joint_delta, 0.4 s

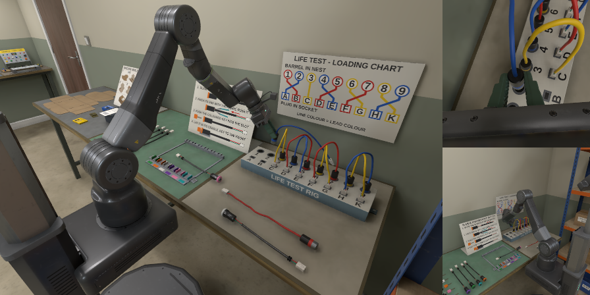R joints 2 48 84 -50 44 102, 664 -186 152, 22 -54 -81, -93 -36 -2, 22. Torso joints 466. Base. Camera -143 -591 605, 65 57 -51, 65 -76 -2

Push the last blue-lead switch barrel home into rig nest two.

R489542570266483745478 B500500500
